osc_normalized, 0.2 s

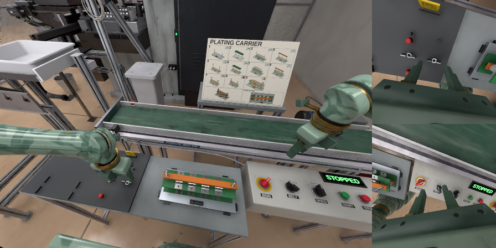R 446 -302 995, 0 0 -100, 54 -84 0, 41. L 316 278 871, 0 0 -100, 0 -100 0, 56. Base. Head 9 46. Camera 146 13 1373, 69 11 -72, 16 -99 0

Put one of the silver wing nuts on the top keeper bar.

[0.000, 0.000, 0.000, 0.000, 0.000, 0.000, 0.26, 0.000, -0.003, -0.103, 0.000, 0.000, 0.000, -0.02, 0.000, 0.000, 0.000, 0.000, 0.000]
